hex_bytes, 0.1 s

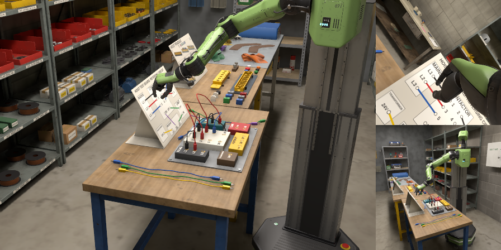R -121 652 1843, -30 91 30, -95 -30 -3, 7, tips 14 31 124, 16 62 126, 7 44 75, -10 40 66. Base. Camera 1676, 0 40 92, 100 -1 0

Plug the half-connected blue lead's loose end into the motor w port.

7D075586D8518398A7E728077F880C800800800800800800800800800800800800
